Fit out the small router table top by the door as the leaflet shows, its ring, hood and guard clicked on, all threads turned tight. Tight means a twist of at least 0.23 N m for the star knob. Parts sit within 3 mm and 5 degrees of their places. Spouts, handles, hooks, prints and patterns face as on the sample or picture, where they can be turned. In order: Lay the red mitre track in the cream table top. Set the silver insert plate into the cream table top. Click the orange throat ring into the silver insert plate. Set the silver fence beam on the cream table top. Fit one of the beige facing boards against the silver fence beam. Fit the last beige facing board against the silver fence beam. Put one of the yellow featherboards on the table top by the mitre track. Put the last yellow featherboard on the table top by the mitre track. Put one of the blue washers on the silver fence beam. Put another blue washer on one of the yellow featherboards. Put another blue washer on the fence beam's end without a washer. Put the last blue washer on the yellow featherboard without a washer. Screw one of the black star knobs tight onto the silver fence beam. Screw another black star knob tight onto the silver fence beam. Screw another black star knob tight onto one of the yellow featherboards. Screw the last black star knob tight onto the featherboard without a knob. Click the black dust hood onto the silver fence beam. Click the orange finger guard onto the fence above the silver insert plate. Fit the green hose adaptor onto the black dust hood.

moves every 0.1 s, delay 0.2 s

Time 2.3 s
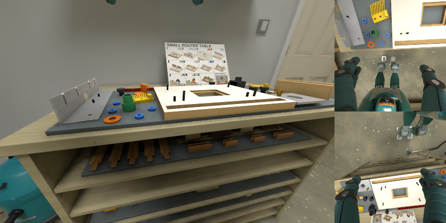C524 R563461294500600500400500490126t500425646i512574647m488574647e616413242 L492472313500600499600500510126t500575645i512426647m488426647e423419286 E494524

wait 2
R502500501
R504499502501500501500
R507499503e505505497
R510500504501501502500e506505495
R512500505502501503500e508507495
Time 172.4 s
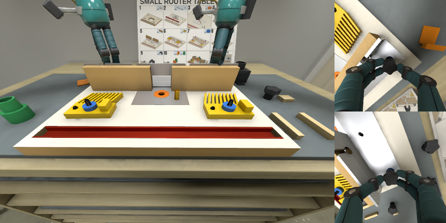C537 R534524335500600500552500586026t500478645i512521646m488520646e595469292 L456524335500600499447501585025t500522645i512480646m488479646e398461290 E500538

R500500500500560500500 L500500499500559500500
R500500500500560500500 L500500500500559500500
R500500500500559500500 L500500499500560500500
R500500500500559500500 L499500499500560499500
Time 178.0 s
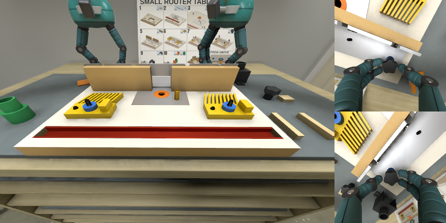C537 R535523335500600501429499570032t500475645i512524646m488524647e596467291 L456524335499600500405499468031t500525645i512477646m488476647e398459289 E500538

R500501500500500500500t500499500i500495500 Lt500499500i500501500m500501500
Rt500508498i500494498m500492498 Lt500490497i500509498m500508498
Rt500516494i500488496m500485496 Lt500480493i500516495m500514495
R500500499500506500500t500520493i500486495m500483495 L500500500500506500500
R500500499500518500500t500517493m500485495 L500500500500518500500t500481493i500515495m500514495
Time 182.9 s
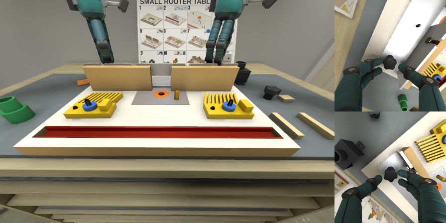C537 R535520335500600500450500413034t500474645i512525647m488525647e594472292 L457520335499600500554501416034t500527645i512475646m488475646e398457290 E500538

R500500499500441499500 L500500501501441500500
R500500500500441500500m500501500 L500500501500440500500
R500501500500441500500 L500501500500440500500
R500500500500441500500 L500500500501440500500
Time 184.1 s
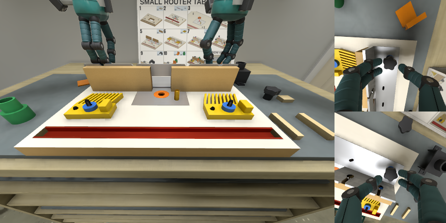C537 R534520334500600501584500554034t500474645i512525646m488525647e595467292 L457520335498600500490500599034t500527645i512475646m488475646e399456290 E500538

R500500500500441499500 L499500499500440500500
R501502500500441500500 L500502500501441500500e500497500
R501505500500441500500 L500505500501441500500
R501508500500447499500 L500508499501446500500
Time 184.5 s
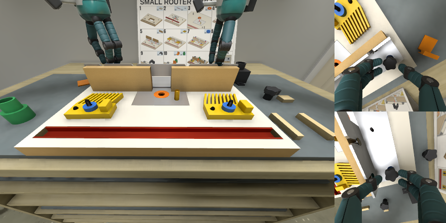C537 R534520334500600501511499599034t500474645i512525646m488525647e596466292 L456520335499600499416499554034t500527645i512475646m488475646e399456290 E500538

R500509501500457499500 L500510499501457499500
R500507501499471500500t500504500i500495500m500495500 L500507500500471499500t500496500i500504500m500504500
R500503500500485500500 L499503500500484500500
R500501500500494500500m500495500 L500501500500494500500t500496500i500504500
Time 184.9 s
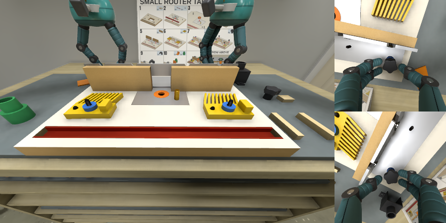C537 R535523334500600501438499579034t500474645i512525646m488525647e596467292 L456523335499600500402499480034t500527645i512475646m488475646e398457290 E500538

R500501500500498500500t500504501i500495500m500494500 Lt500496500i500504500m500504500
Rt500503499i500497499m500496499 L500500500500500500500t500501500i500504500
Rt500513495i500489496m500489496 Li500504500m500499500
Rt500522490i500483494m500482493 Lt500499500i500499500m500501500
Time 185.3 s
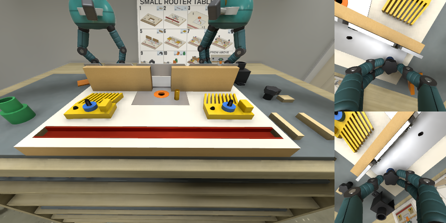C537 R535524335500600501427499569027t500477645i512521647m488521647e596467292 L456524335499600500406499466027t500523645i512479646m488478646e398457290 E500538

R500500499500506500500t500525489i500481493m500480492 L500500500500506500500t500488497i500507498m500508498
R500500499500517500500t500525489i500481493m500479492 L500500500500517500500t500478492i500514495m500515495
R500500499500531500500i500481493 L500500500500530500500t500481493
R500500500500545500500 L500500500499544500500t500481493i500514495m500514495
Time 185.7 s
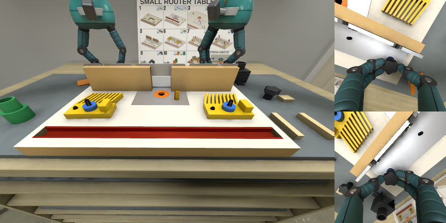C537 R535524334500600501430499571023t500480644i512519646m488520646e596467292 L456524335499600500405499469026t500523645i512480646m488479646e398457290 E500538

R500500500500553501500 L501500501499552501500
R500500500500555501500 L501500501500554501500e502498501
R500500500500556500500 L501500500500554500500
R500500499500556500500 L501500500499554500500t500479491i500516494m500516495
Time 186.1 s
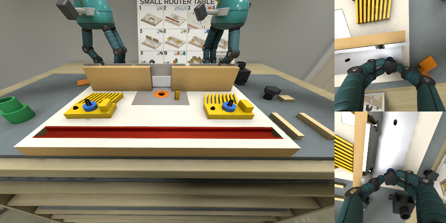C537 R534524334500600501483499599022t500480644i512519646m488520646e596468292 L456524335499600499404499528023t500521645i512482646m488481646e399458290 E500538

R500500499500556500500 L501500500499555500500t500480492i500515494m500515495
R501500499500556501500 L501500500500555500500t500482493i500514495m500514496
R501500499500556501500 L501500500500554500500t500479491i500516494m500516494
R501500499500556500500 L501500500500554501500t500478491m500517494
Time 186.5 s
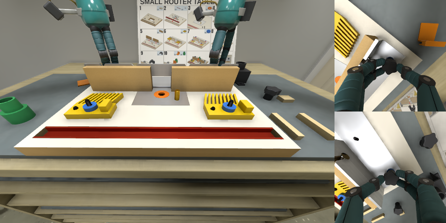C537 R534524335500600501561499579022t500480644i512519646m488520646e595469292 L456524335499600499454500589022t500521645i512482646m488481646e399458290 E500538

R501500499500555500500 L501500500500555500500t500476489i500519492m500519493e501497501
R501500499500555501500 L501500499500555500500t500477490i500518493m500518493
R501500498500556501500 L501500499500555500500i500520492m500519493
R501500498499556501500 L501500499500555500500t500476489i500521492m500520492
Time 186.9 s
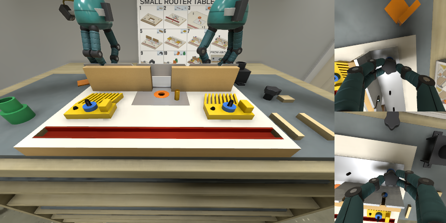C537 R534524335500600501600500508022t500480644i512519646m488520646e595471292 L457524335499600499532501595022t500520645i512481646m488481646e399458290 E500538

R501500498499556501500 L501500499500555500500
R500500498500556500500 L501500499500555500500
R500500498500556500500 L500500499500554500500
R500500498500555501500 L500500499500554500500
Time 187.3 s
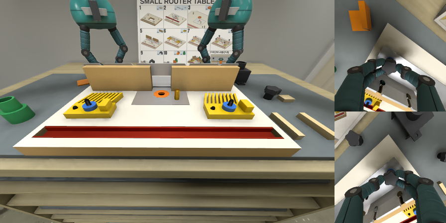C537 R534524335500600501573501431022t500479645i512519646m488519646e595473291 L457524335499600499591501541022t500520645i512481646m488481646e399458290 E500538

R500500498500556501500 L500500499500555500500
R500500498501557500500 L500500499499555500500e501497500
R500500498501551500500 L500500499499549501500
R499500498500541500500 L500500500500540500500
